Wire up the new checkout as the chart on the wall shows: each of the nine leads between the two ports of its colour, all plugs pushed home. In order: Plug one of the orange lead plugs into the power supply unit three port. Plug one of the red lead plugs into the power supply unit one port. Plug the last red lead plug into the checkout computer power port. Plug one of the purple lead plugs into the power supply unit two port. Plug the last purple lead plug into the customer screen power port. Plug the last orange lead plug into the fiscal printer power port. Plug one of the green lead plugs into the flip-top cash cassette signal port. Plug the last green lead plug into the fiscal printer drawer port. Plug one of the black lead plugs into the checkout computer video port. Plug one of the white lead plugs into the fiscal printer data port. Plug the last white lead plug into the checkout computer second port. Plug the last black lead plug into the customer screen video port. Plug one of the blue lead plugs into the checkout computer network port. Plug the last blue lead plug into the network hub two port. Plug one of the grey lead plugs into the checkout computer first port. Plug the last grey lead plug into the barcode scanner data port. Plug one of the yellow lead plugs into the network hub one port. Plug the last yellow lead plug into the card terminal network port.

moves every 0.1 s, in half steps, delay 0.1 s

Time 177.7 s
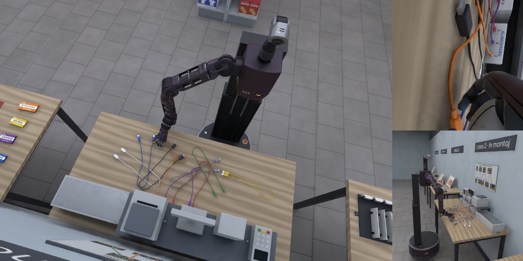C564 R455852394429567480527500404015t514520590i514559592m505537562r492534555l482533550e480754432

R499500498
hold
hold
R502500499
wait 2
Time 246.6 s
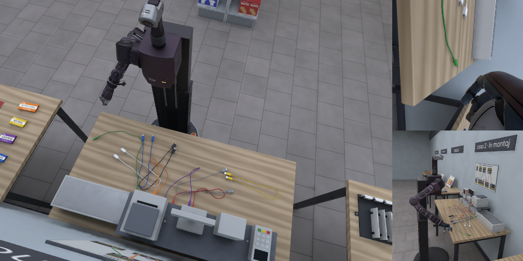C564 R367831457428569493509499400033t513508592i513570592m506537563r492533556l482533550e429757521

hold
hold
hold
hold
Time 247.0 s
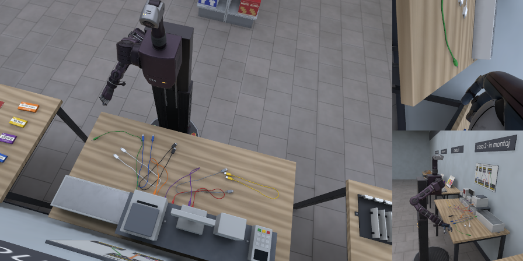C564 R366831458428570493509499400033t513508592i513570592m506537563r492533556l482533550e429758521

R498496464500496500500t500501499i500498499e423480507
R492494431500492500500t501512498i501488499e363472500
R487498405502486499500t500507499i501493499m500500499r500500499l501500500e336478477
R487496388502480499500t500502499i500498499r500501500e348496450
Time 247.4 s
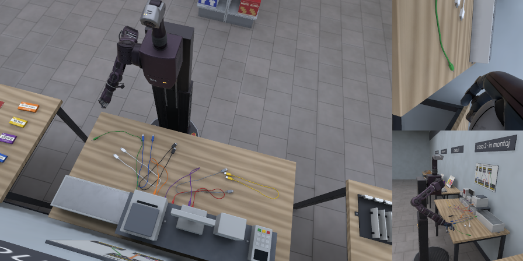C564 R364830447429569489514499401022t513515591i514562592m506537563r492533555l482533550e408754520

R489492374502476499500t500501500i500496500e360504432
R490492371502474499500t501502500e375508417
R488498370500474500500m500500501e390512406
R485506374500474500500t500503500i500498500
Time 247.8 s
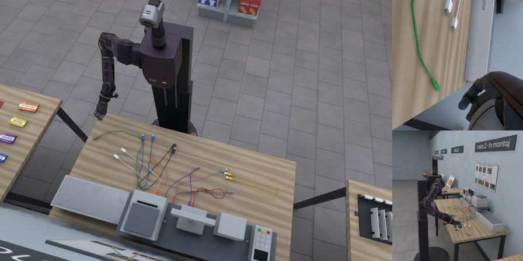C564 R362829421432569478531500405019t514516591i514559592m506537562r492534556l482533550e383756504

R486520386500478500500t500503499i500497499
R488534401500482500500t501511497i502489495m500500498r500500498l500500499
R494542426500488500500t501502500i500501500m499500500r500499500l500499500
R498540451
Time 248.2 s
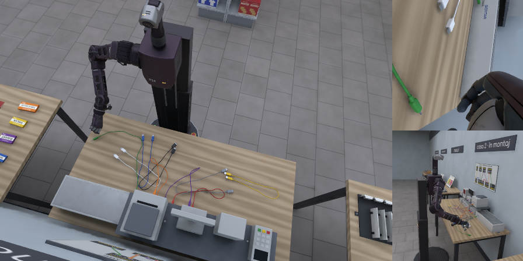C564 R359836401434569470542500409008t514524589i515552589m505537562r492534555l482533549e375763488

R500526476m500500501r500500501
R502510490
hold
R502498499
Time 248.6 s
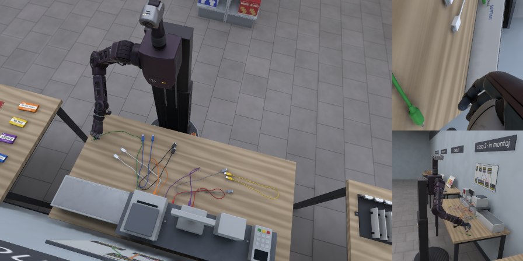C564 R359839398435569469543500410015t514520591i514559592m505537562r492534556l482532550e376767485

hold
R499508498500496500500
R497528499500488500500
R495544498500482500500
R494550501502478499500
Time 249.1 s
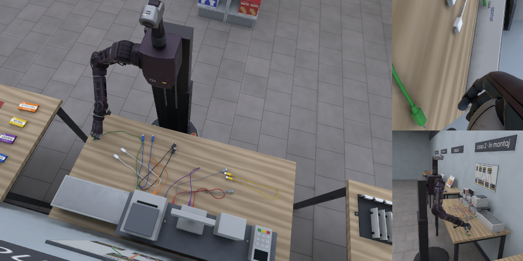C564 R359842398437569466547500412015t514520591i514559592m505537562r492534556l482532550e380770484

R496548502502480499500
R500542500500488500500
R503530501
hold
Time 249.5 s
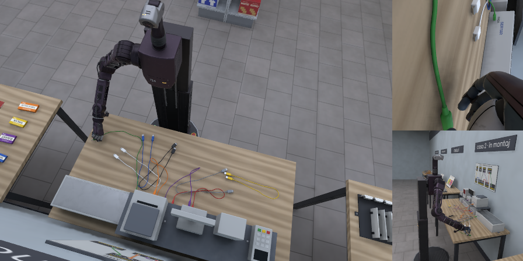C564 R358852398441570459557500418015t514520591i514559592m505537562r492534556l482532550e388778482

hold
hold
Rt500505500i500495500
hold
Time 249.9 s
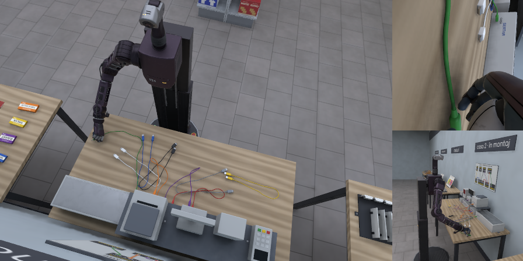C564 R358852398441569459557500418014t514521591i514559592m505537562r492534556l482532550e388779482

Ri501495500
Ri501495500
Rt500501500i501495500
Rt500497500i501495500
